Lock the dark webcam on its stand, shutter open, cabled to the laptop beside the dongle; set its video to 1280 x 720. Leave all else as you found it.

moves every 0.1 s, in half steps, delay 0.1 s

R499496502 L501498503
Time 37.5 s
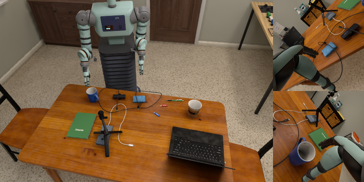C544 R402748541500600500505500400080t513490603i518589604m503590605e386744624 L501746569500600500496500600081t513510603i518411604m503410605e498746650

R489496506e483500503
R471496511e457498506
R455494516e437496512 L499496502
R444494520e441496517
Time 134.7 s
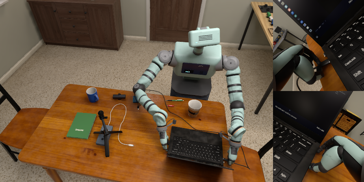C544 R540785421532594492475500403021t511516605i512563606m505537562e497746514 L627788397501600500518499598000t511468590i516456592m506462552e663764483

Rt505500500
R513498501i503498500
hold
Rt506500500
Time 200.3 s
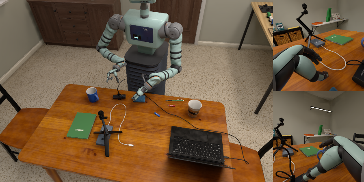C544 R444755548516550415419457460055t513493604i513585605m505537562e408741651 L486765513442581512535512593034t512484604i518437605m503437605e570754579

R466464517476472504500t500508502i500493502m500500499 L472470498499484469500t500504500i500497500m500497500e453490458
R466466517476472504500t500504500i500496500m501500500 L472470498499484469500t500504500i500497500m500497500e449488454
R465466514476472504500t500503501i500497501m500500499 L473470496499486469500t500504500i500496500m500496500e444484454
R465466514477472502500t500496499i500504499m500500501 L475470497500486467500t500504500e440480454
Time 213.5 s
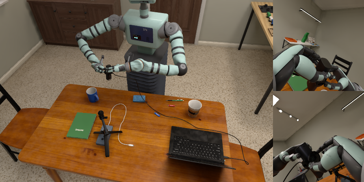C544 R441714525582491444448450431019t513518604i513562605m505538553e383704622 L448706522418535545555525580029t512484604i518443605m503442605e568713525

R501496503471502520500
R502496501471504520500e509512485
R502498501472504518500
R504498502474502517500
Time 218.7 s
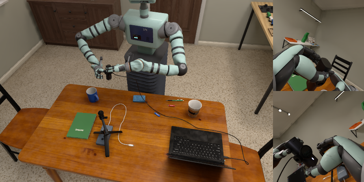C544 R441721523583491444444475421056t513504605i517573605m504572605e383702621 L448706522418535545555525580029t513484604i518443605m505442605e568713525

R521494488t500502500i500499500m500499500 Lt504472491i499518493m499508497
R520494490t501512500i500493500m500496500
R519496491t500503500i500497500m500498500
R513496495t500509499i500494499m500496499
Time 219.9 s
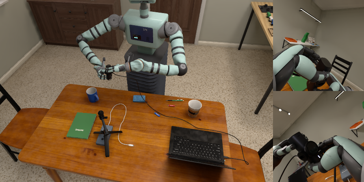C544 R445720520583491444444475421034t513515605i518561605m504562605e384705618 L448706522418535545555525580029t514484604i517443605m503442605e568713525

Ri500501500m500495500
Ri500501500m500495500 Lt501472492
Rm500495500
Rt501511499i500493499m500497499
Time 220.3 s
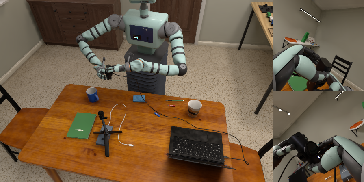C544 R445720520583491444444475421033t513513605i518561605m504558606e384705618 L448706522418535545555524580029t514484605i517443605m503443605e568713525

Rt502523495i500486497m500494497
Rt503533489i499480493m500490495
Rm500489495
Rt503532489i499479493m500487495
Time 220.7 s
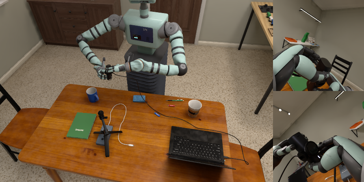C544 R445720520583491444444475421028t513517604i517558605m503558605e384705618 L448706522418535545555524580029t513484605i517443605m503443605e568713525

hold
hold
hold
hold
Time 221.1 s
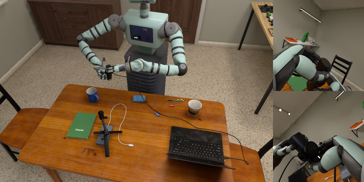C544 R445720520583491444444475421028t512517605i516558605m503558605e384705618 L448706522418535545555524580029t513484605i517443605m503443605e568713525

hold
hold
hold
hold
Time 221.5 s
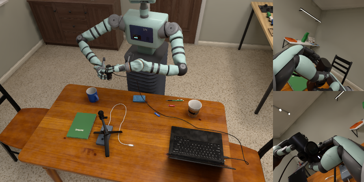C544 R445720520583491444444475421028t512517605i516558605m503558605e384705618 L448706522418535545555524580029t513484605i517443605m503443605e568713525

R501498503 Lt500482496i500511497m501504499
Lt500497500i500502500m500501500
Lt500501500i500499500m500499500
Lt500501500i500499500m500499500
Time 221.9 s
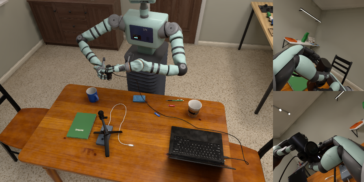C544 R445720520583491444444475421028t512516605i516558605m503558605e384705618 L448706522418535545555524580032t513486605i517442605m503442605e568713525

Lt500501500i500498500m500498500
Lt501502500i500498500m500497500
Lt501506500i500492500m500492500
Lt500508500i500489500m500489500
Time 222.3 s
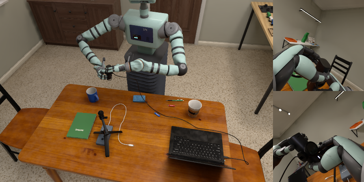C544 R445720520583491444444475421028t512516605i516558605m503557605e384705618 L448705522418535545555525580038t513489605i517438606m503438605e568713525

Rt502532488i501480493m501488496 Lt499505500m500491500
hold
hold
hold
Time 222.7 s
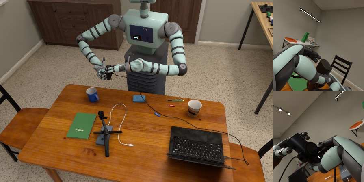C544 R445720520583491444444475421028t510517604i518557605m503558605e384705618 L448706522418535545555525580052t513494605i517429605m503429605e568713525

L510494498t500499500
L527486489
Rt506532488 L545478479
L557474472
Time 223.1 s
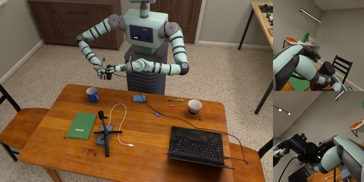C544 R445720520583491444444475421028t510517604i519557605m503558606e384705618 L453703519418535545555525580052t513493605i517429605m503429605e574709524

L561472469
L557474472
Rt507532489 L545478479
L522488491
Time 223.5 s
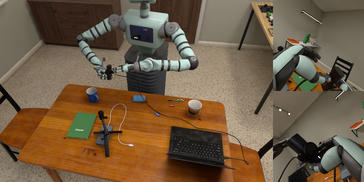C544 R445720520583491444444475421028t511517604i519557605m503558606e384705618 L465699513418534545554525580052t513493605i517429605m503429605e586696523

L504494500
hold
hold
hold
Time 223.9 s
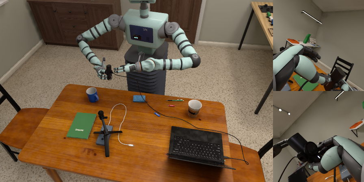C544 R445720520583491444444475421028t512516604i519557605m503558605e384705618 L466698512418535545555524580052t513493605i517429605m503429605e587695523

hold
L499498506
L499498506
hold
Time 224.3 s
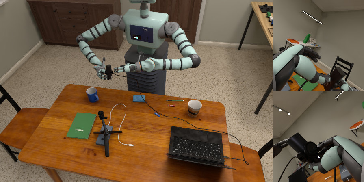C544 R445720520583491444444475421028t512516604i519557605m503558605e384705618 L465698512418535545555525580052t513493605i517429605m503429605e586695523

hold
L528500498504492506500
R503492504 L556504489508484511500
R514470513499500502500 L574508484509478513500
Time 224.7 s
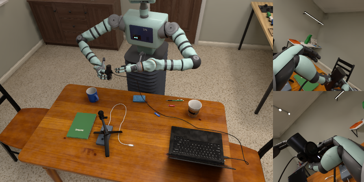C544 R445720520583491444444475421028t512516604i519557605m503558605e384705618 L471699511414530541549524584052t513493605i517429605m503429605e592702527

R522446524497500505500 L583508484510476516500
R525430532497498505500 L585508483512474517500
R528420535499498506500 L584508482513474515500
R530418534498498508500e484444506 L582510481511474514500
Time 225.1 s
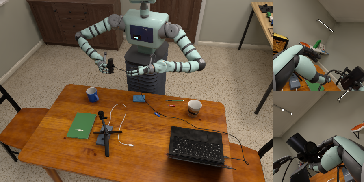C544 R451704527583495445446472421028t512516604i519557605m503558605e381697621 L491701506404516524527520594052t513493605i517429605m503429605e604716541

R530420534497498507500t506533488e488444501 L582510481512474517500
R529420533497498507500 L582510481512474517500
R529422533496498509500 L581508483512474517500
R526428525493504514500 L581508483512474517500
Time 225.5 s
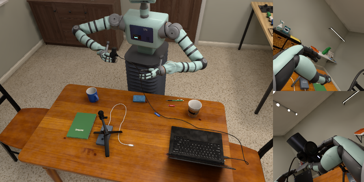C544 R456690533584499446448467421028t514516604i519557605m503557605e379684622 L507703501400505508509514599052t513493605i517429605m503429605e611726558

R521438512489510519500 L579508482510474516500
R511460496485516522500 L577508481510474516500
R503480484484518524500 L572508483511476514500e506526558
R499490479484520525500 L560506486510480511500
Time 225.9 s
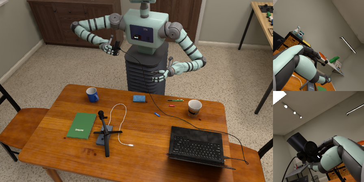C544 R459681532576508435447449432028t514516604i519557605m503557605e380679618 L525705496401493488488505599052t513493605i517429605m503429605e614732572

R499492479484520525500 L544504490507486510500
R499492479484520525500 L524500496502492505500
R499492479484522525500
R501492478484522524500
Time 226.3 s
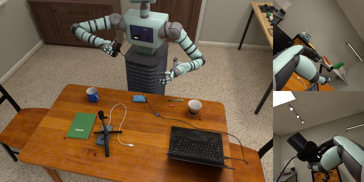C544 R458681527564513424449433446028t514516604i519557605m503557605e382680611 L529705495402491483483502598052t513493605i517429605m503429605e614734577

R501492478484520524500
R499492479484520525500
R499492479484522525500
R500494480484522524500
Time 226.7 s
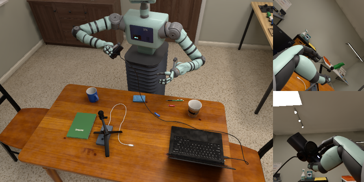C544 R458679521546513412457417465028t514516604i519557605m503557605e384683605 L529705495402491483482502598052t513493605i517429605m503429605e614735577

R500494480484520524500
R501494478484520525500e515506472
R499494478484520525500
R499492479486520524500
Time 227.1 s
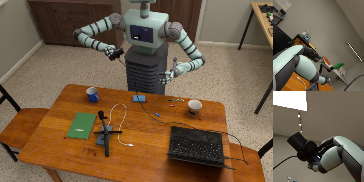C544 R457679515531510406469407480028t514516604i519557605m503557605e388685599 L529705495402490483482502598052t513493605i517429605m503429605e614734577

R500494480486522524500t503533488i498480493
R500494480484520524500
R499494479485518522500
R499494484487516518500
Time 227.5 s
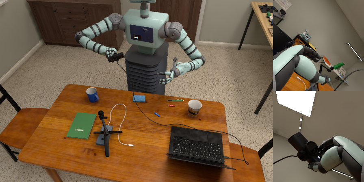C544 R456678509514503401486401495028t514516604i516557605m503557605e391688594 L529705495402491483482502598052t513493605i517429605m503429605e614734577

R500496491491512514500
R499496497496506509500
hold
hold
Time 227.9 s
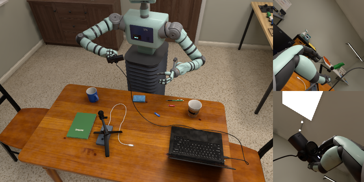C544 R456678508510501400492400499028t514516604i516557605m503557605e393689593 L529705495402490483482502598052t513493605i517429605m503429605e614734577

hold
hold
Rt502533488
R498496504 L497496501
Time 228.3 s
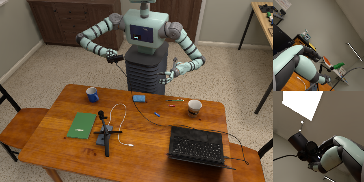C544 R456678508510501400492400498028t513516604i516557605m503557605e392689593 L529705495402490483482502598052t513493605i517429605m503429605e614734577

hold
hold
hold
hold
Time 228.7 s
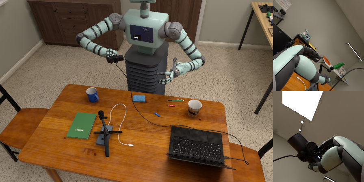C544 R456678508510501400492400498028t512516604i516557605m503557605e392689593 L529705494402490483482502598052t513493605i517429605m503429605e614734577

B501499500
B508497501
B521492502
B534487503
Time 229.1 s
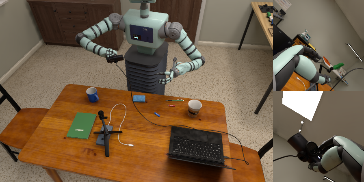C544 R455677507510500401492400499028t512516604i516557605m503557605e389689589 L528704493402490483482503598052t513493605i517429605m503429605e611735573

B545483503
B550481504
B551481504
R502494505498500499500 B546483504
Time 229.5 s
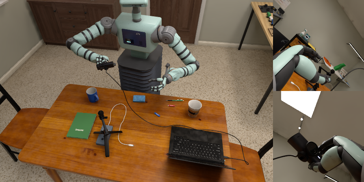C544 R438678487511501401491400498028t512516604i516557605m503557605e375689572 L512706474402491481481502598052t513493605i517429605m503429605e596735558

B537486503
B524491502
hold
hold
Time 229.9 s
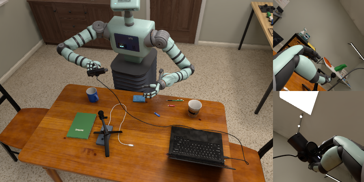C544 R431678478512500401491400498028t512516604i516557605m503557605e367689562 L505705466402491481480502598052t513493605i517429605m503429605e589734551

hold
hold
hold
hold
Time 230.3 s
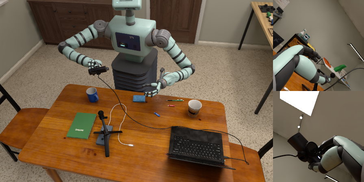C544 R433677479512500401492400499028t512516604i516557605m503557605e367689562 L506705467402490481480502598052t513493605i517429605m503429605e589734551

hold
hold
hold
hold
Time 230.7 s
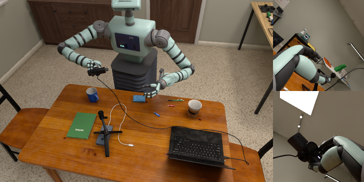C544 R432677479512500401491400499028t512516604i516557605m503557605e367689562 L506705467402490481480502598052t513493605i517429605m503429605e589734551

hold
hold
hold
hold
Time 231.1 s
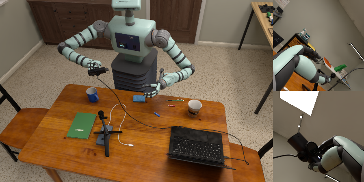C544 R432678479512500401491400499028t512516604i516557605m503557605e367689562 L506705466402491481480502598052t513493605i517429605m503429605e589735551

Lt500501500i500498500
Lt500504500i499494500m500510497
Lt500510500i497488500m501526484
Lt500515499i496486499m502531468
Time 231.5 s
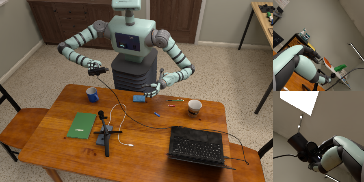C544 R432678479512500401491400499028t512516604i516557605m503557605e367689562 L506705467402490481480502598054t513500605i515419606m504448596e589734551

Lt500513498i497489498m502523465
hold
hold
Lm500501495
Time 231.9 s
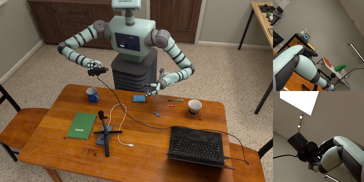C544 R432678479512500401491400499028t512516604i516557605m503557605e367689562 L506705467402490481480502598058t513510603i513414605m505464566e589734551

Lt500501500m500500496
hold
Rt502533488i501481493m501488495 Lt500496501i499501500
R502510492499500502500 L489506495t500488501i499507500
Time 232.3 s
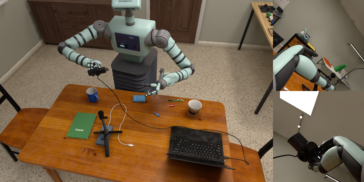C544 R432678479512500401491400499028t512516604i517557605m503557605e367689562 L506705467402490481480502598058t513510603i513415605m505464562e589734551

R501528478496500505500 L475518482t500487501i500512500
R500542467495500506500 L468526474t500487500
R500546462497500507500t506532489 L465528475t500489500i500509500
R502544463497500507500 L465526475
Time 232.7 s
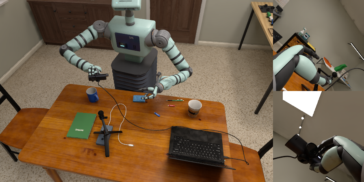C544 R433686472512498401496400502028t508517604i519557605m504558606e371694559 L500711461402490481481502598036t513494604i513427605m505464562e582738546

R504544464495500506500 L465526475t500499500i500501500
R504540462497500505500t508532489 L465528477t500498500i500502500
R503534455497500505500e534510470 L464528474t501488499i501512499m500500498
R504524449e540504466 L464526474t500499500i500502500m500499500
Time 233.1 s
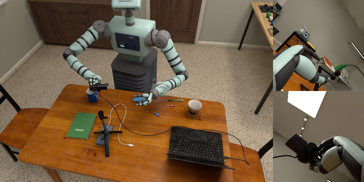C544 R434697461512495401501400505028t511516604i519557605m504558605e378699554 L491718454402490481481503598023t513486604i513436605m505464561e574742541

R506516445e545504466 L465526475t500501500
R507510443e547502467 L465528475t500505500m500500501
R507508443e549502466 L465528475
R507508443t507533488i498481493e554502466 L465526475
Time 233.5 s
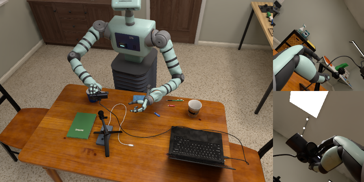C544 R435700449512495401502400506028t511516604i519557605m504558605e388699546 L484724449402490481481503598029t513489604i513432605m505463562e567743536

R506510445e561504469 L465526475t500501500
R505510452e561506473 L469524477
R503508461 L474520481
R501504478 L483512490
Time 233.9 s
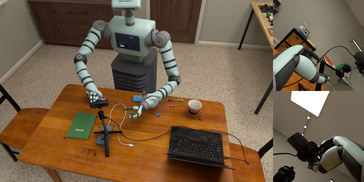C544 R437703437513495401502400505028t514516604i517557605m504557605e401701540 L477731442402490481481503598030t513490604i513432605m505463562e560743531

L492502498
hold
R498494504
hold
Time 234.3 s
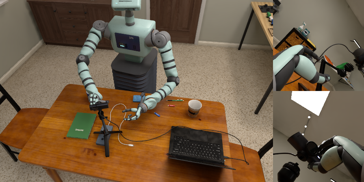C544 R437703436512495401501400505028t514516604i517557605m504557605e402701540 L476731442402490481481502598030t513490604i513432605m505463562e559743531

hold
R501498503502502501500
R501502503504504502500
R499506502504506502500
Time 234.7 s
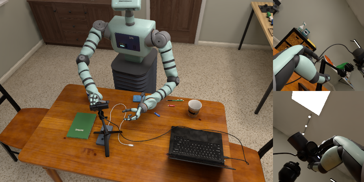C544 R437704436511497401502400503028t514516604i517557605m504557605e402701540 L476731442402490481480502598030t513490604i513432605m505463562e559743531

R500506500504504502500
R500506500502502501500
R499506502500502500500
R500502504t503533488
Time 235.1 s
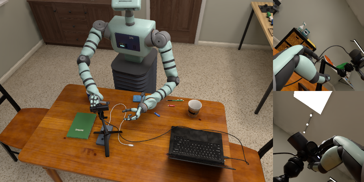C544 R437706435508498400503400502028t514516604i517557605m504557605e404702540 L476731442402491481480502598030t513490604i513432605m505463562e559743531

R500498504
hold
hold
R499498506503500499500
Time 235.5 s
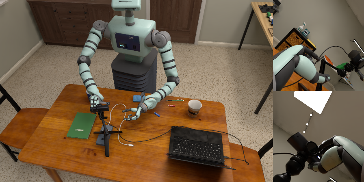C544 R437707435508498400503400502028t513516604i517557605m504557605e404702540 L476731442402490481480502598030t513490604i513432605m505463562e559743531

hold
hold
hold
hold
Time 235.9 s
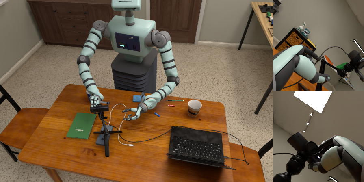C544 R437707435508500400503400500028t513516604i517557605m504557605e403702540 L476731442402491481480502598030t513490604i513432605m505463562e559743531

R498498504
R498500504
hold
hold
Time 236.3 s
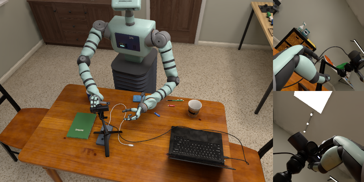C544 R437707435508500400503400501028t514516604i517557605m504557605e403703540 L476731442402490481480502598030t513490604i513432605m505463562e559743531

R501496503500498500500
R501492503
hold
hold
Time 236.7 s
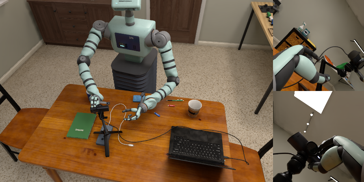C544 R437707435509500400503400500028t513516604i517557605m504557605e403702540 L476731442402490481480502598030t513490604i513432605m505463562e559743531

hold
Rt502533488
R498496504
hold
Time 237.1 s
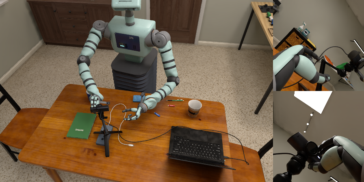C544 R437707435509500400503400500028t513516604i517557605m504557605e403702540 L476731442402490481480502598030t513490604i513432605m505463562e559743531

R498498504
hold
R498498504
hold
